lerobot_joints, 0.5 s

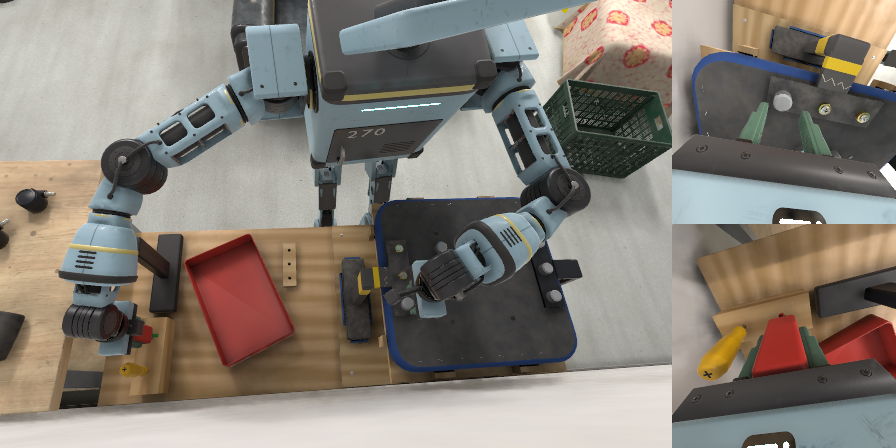R joints 80 70 -81 55 91 -73 -99, 438 -661 879, 0 0 -100, -99 11 0, 42. L joints 101 9 -84 81 86 -94 -25, 488 -5 1022, 0 0 -100, -99 11 0, 44. Torso joints 488. Base. Camera 617 -271 1836, -38 14 -91, 17 98 7
{"right_j1.pos": 79.6, "right_j2.pos": 69.5, "right_j3.pos": -80.9, "right_j4.pos": 55.1, "right_j5.pos": 91.1, "right_j6.pos": -73.3, "right_j7.pos": -98.9, "right_grip.pos": 38, "left_j1.pos": 100.5, "left_j2.pos": 9.2, "left_j3.pos": -84.4, "left_j4.pos": 80.6, "left_j5.pos": 85.6, "left_j6.pos": -94.2, "left_j7.pos": -25.2, "left_grip.pos": 40, "t1.pos": 488.4, "forward.pos": 0.0, "left.pos": 0.0, "turn_left.pos": 0.0}

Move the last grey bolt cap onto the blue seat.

{"right_j1.pos": 83.9, "right_j2.pos": 72.5, "right_j3.pos": -78.8, "right_j4.pos": 59.4, "right_j5.pos": 88.9, "right_j6.pos": -79.5, "right_j7.pos": -97.2, "right_grip.pos": 29, "left_j1.pos": 97.8, "left_j2.pos": 8.3, "left_j3.pos": -86.0, "left_j4.pos": 79.3, "left_j5.pos": 82.6, "left_j6.pos": -91.6, "left_j7.pos": -25.7, "left_grip.pos": 4, "t1.pos": 488.5, "forward.pos": 0.0, "left.pos": 0.1, "turn_left.pos": 0.0}
